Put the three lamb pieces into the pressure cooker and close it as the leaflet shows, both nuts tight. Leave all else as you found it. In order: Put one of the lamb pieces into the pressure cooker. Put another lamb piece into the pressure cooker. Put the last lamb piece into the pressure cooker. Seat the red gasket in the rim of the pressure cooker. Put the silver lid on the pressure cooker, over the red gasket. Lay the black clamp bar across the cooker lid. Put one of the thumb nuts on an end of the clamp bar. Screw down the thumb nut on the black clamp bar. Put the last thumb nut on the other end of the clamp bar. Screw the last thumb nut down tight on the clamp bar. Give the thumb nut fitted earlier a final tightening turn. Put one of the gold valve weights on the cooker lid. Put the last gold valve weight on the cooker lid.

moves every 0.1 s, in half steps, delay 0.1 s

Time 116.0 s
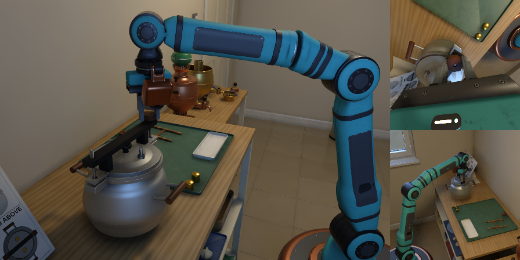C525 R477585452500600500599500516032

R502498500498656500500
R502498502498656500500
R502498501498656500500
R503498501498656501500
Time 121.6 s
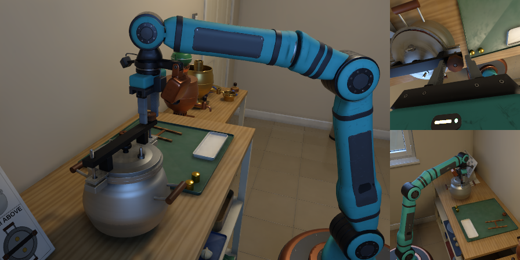C525 R477585452500600500534500594034

R503500501500528500466
R503500501500570500500
R503500501500606500500
R503500501500630500500
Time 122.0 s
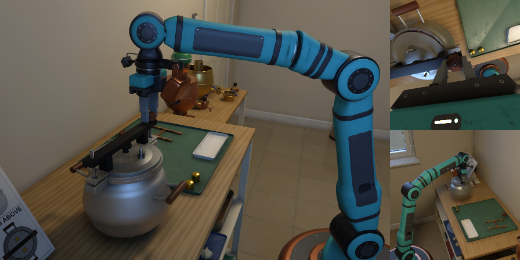C525 R477585452500600500556500583032

R501500502500644500500
R501500501499648499500
R502500501498650499500
R502500501498650499500
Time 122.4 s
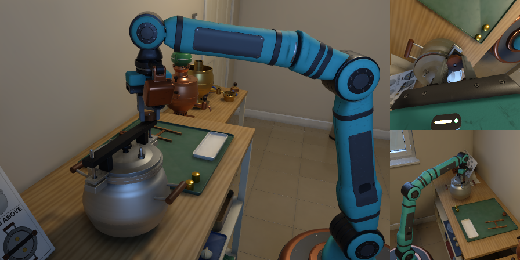C525 R477585452500600500598500521032

R502500500498650500500
R502500502498650500500
R502500502498650500500
R503500501498650501500
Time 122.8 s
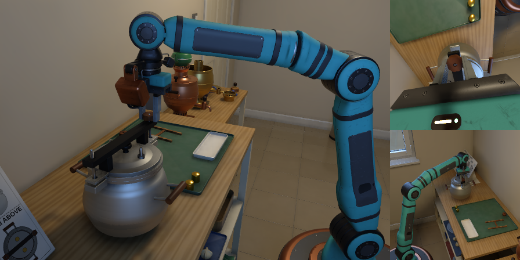C525 R477585452500600500584500446032

R503498501498650501500
R501498501499648501500
R502498501497648501500
R502498501497648501500
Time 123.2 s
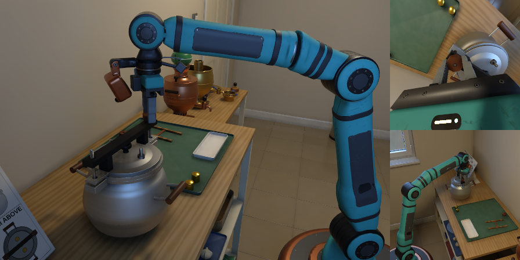C525 R477585452500600500521500402032

R502498500498648502500
R502498502498648502500
R502498502498648502500
R503498501498648501500
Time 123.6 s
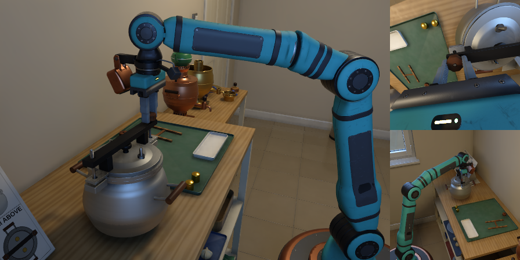C525 R477585452500600500446500416032

R503498501498648501500
R501498501499648501500
R502498501499642502500
R502498501499606502500
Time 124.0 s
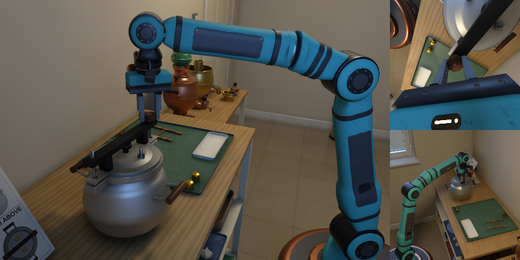C525 R477585452500600500402500479032

hold
hold
hold
hold
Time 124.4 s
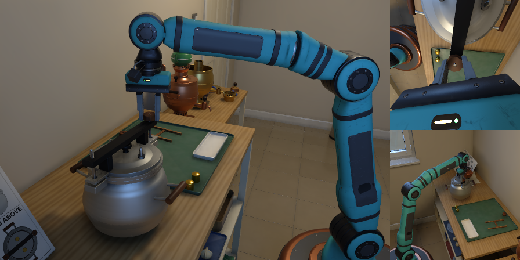C525 R477585452500600500400500505032

hold
R502498502500500502515
hold
hold
hold
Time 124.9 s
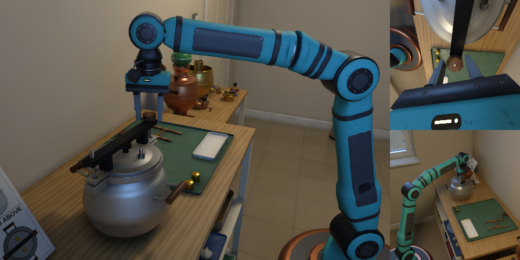C525 R477586452500600500400500505047

R502494502
R502478502
R502462504
R499460514
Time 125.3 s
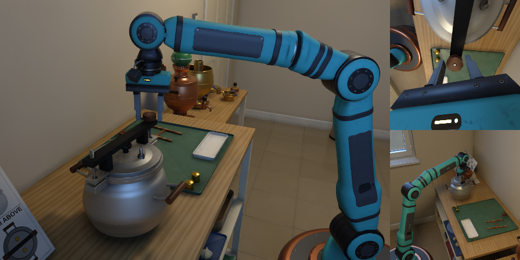C525 R477584452500600500400500505047

R492470530
R481494559500496500500
R470512584502492502500
R463530610504482504500
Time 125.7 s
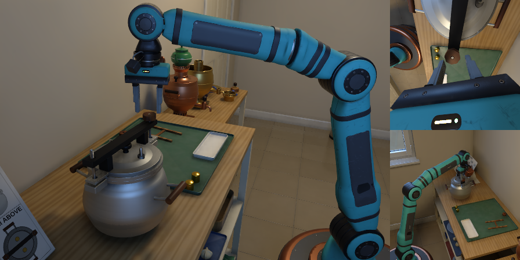C525 R475581457500600500400500504047

R459544624506474506500
R454552633508468508500
R453556635510464508500
R453556633511462509500
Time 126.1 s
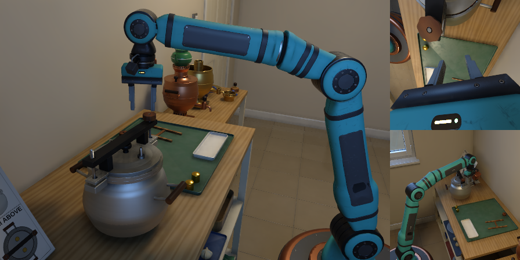C525 R468588475497600502400497491047

R453558634513460510500
R452562632513460508500
R452564633515460507500
R453564632514462508500
